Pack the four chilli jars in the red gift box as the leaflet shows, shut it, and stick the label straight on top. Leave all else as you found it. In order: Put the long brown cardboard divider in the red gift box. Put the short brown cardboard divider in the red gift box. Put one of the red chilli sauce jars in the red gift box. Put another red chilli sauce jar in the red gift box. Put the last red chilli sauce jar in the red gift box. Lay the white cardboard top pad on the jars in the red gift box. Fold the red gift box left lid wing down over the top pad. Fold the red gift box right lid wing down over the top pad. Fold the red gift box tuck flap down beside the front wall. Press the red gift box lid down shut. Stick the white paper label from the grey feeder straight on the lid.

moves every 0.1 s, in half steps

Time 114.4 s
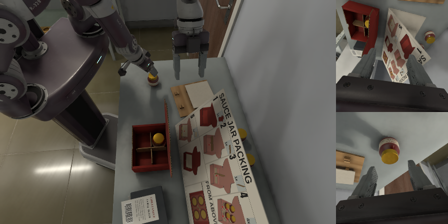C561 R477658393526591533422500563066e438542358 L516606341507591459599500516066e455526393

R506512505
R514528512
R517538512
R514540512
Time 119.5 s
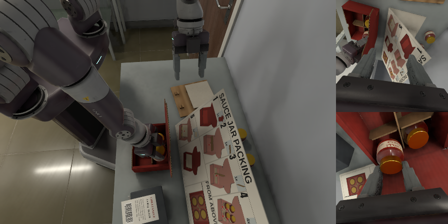C561 R495657295542591497507500600043e444539305 L516606341507591459599500516066e455526393

R501560502
R498550501
R497538502
R496528501500500500510
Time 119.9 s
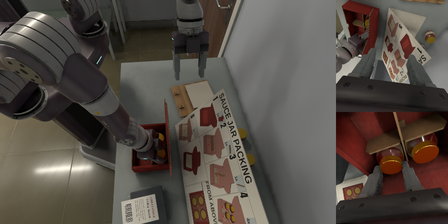C561 R495668295542591497507500600043e448549304 L515606341507591459599500516066e455526393

R497514500500500500507
hold
hold
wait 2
R498494501 L498494501
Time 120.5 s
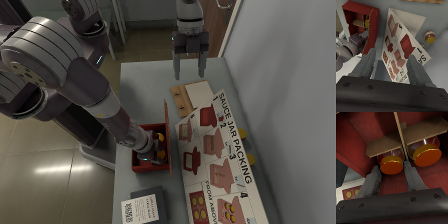C561 R495669295542591497507500600050e449551304 L515606341507591459599500516066e455526393

R498480501e497484502 L498480501e502484499
R498462501e497466502 L498462501e500468500
R498450501e497454502 L497450502e500458500
R498450501e498454501 L496450501e500458500
